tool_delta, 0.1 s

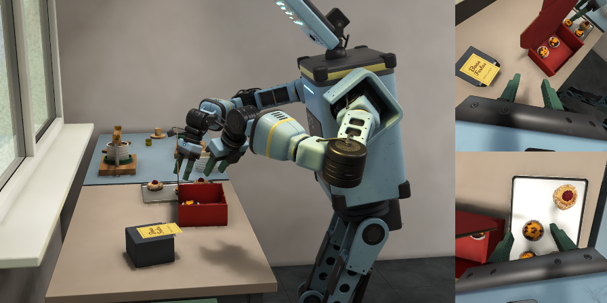R -168 619 1996, -31 94 -17, -47 0 88, 74. L -36 477 1580, -38 81 45, 76 0 65, 44. Base. Camera 703, 0 26 97, 100 0 0

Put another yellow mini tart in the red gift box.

R498500504500500500500 L500500500500500500500
